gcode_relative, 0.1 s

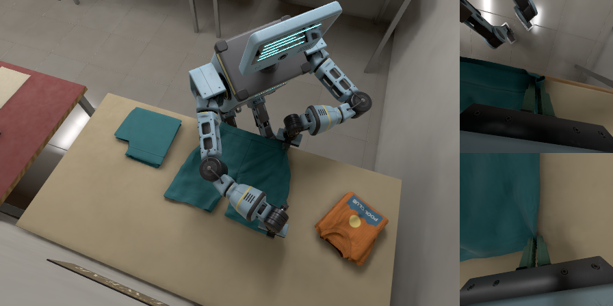R 661 -259 17, 1 1 -100, 74 67 1, 6. L 342 18 15, -1 0 -100, 74 68 -1, 7. Base. Camera 810 -495 1239, -41 19 -89, 46 89 -3

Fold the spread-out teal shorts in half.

T1 G91 G1 X0.0 Y0.0 Z0.0 A0.0 B0.0 C0.0 S5.4
T2 G91 G1 X0.0 Y0.0 Z0.0 A0.0 B0.0 C0.0 S8.0
